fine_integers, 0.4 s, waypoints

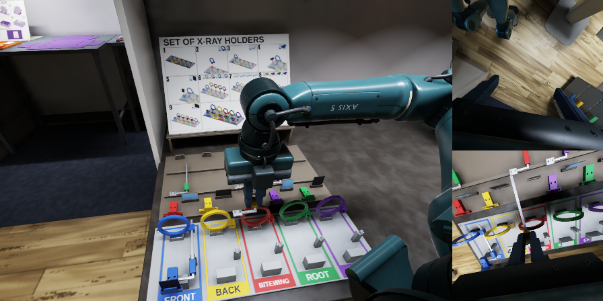R 333 -231 118, -1 0 -100, -35 -94 0, 11. L 286 378 242, 0 0 -100, 0 100 0, 110. Base. Head -29 37. Camera 107 -43 463, 70 -39 -60, -48 -87 0
33305,-23146,11844,30891,-5635,-143,1087,28589,37789,24225,31,-31401,-13,11000,0,0,0,-5060,6472

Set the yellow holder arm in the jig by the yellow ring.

33257,-23094,11961,30877,-5620,94,17,28454,37893,24227,32,-31422,10,11000,-5646,4471,1,-5036,6467
